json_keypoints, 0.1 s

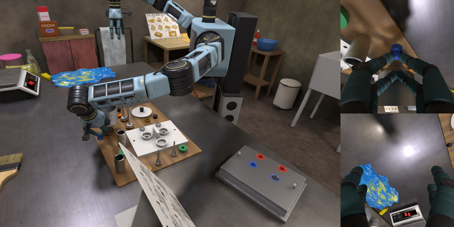R 526 -169 334, 0 0 -100, 0 100 0, 112, tips 19 -66 131, 19 66 131, -19 66 131, -19 -66 131. L 513 399 87, -2 -50 -87, 100 -5 0, 5, tips 18 9 131, 19 -13 131, -19 -5 130, -19 5 130. Base. Camera 272 1060 578, -4 -85 -53, -100 3 4
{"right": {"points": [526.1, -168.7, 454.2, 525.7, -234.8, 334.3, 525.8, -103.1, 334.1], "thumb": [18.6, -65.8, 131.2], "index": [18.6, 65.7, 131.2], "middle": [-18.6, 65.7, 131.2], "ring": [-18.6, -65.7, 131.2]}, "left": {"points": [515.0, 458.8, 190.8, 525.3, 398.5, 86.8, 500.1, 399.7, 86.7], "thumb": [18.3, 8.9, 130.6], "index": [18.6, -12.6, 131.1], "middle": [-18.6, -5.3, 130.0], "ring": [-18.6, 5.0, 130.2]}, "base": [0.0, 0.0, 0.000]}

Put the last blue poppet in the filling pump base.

{"right": {"points": [525.9, -169.0, 454.3, 525.7, -234.9, 334.3, 525.7, -103.2, 334.3]}, "left": {"points": [515.1, 459.2, 242.7, 522.7, 398.9, 138.8, 502.7, 399.8, 138.7], "thumb": [18.3, -6.2, 123.3], "index": [18.6, 11.4, 118.9], "middle": [-18.6, 15.0, 117.8], "ring": [-18.6, -14.7, 118.2]}, "base": [0.0, 0.0, -0.001]}
